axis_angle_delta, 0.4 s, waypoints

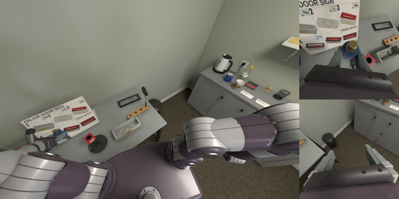R 143 -461 312, 67 -38 -64, -41 -90 10, 94. L 367 474 290, 69 -13 -71, -17 -98 1, 41. Base. Camera 13 -19 926, 59 -16 -79, -27 -96 0

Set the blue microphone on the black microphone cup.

right position: 0.0 -0.1 0.0
left position: -2.1 -12.7 -1.7; rotation: 0.75 -0.65 -0.10 0.9; gripper: 3.1
base: 0.0 0.0 0.0
